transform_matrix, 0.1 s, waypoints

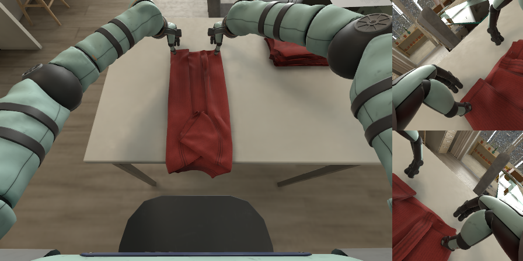R 722 -70 29, -2 17 -99, 99 13 0, 44, tips 13 11 105, 18 66 105, 3 68 106. L 719 75 28, -3 -17 -99, -99 15 0, 30, tips 12 -18 104, 18 -61 105, 4 -61 105. Base. Head 0 54. Camera 168 0 498, 41 0 -91, 0 -100 0
right matrix: -0.130 0.991 -0.020 0.722 0.977 0.132 0.170 -0.070 0.171 0.003 -0.985 0.029; gripper: 0.044; thumb: 0.013 0.011 0.105; index: 0.018 0.066 0.105; middle: 0.003 0.068 0.106
left matrix: -0.145 -0.989 -0.026 0.719 -0.975 0.147 -0.167 0.075 0.169 0.002 -0.986 0.028; gripper: 0.030; thumb: 0.012 -0.018 0.104; index: 0.018 -0.061 0.105; middle: 0.004 -0.061 0.105
base: 0.000 0.000 0.000
head: -0.002 0.941

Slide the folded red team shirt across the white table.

right matrix: -0.130 0.991 -0.015 0.723 0.977 0.130 0.168 -0.070 0.169 0.008 -0.986 0.029; gripper: 0.033; thumb: 0.013 0.014 0.105; index: 0.018 0.061 0.105; middle: 0.003 0.062 0.106
left matrix: -0.145 -0.989 -0.024 0.719 -0.975 0.147 -0.166 0.076 0.168 0.000 -0.986 0.026; thumb: 0.012 -0.018 0.105
head: -0.008 0.929
